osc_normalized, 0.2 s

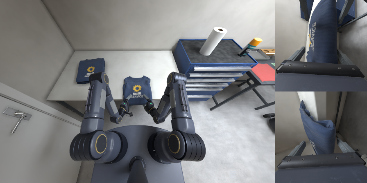R 431 -60 825, 84 46 -31, -34 0 -94, 110. L 431 61 825, 84 -46 -31, -34 0 -94, 110. Base. Head 0 57. Camera 43 0 1587, 54 0 -84, 0 -100 0

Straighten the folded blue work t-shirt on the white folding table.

[-0.001, -0.001, 0.024, 0.000, 0.000, 0.000, -0.27, -0.001, 0.000, 0.024, 0.000, -0.008, -0.001, -0.33, 0.000, 0.000, 0.000, 0.000, 0.000]
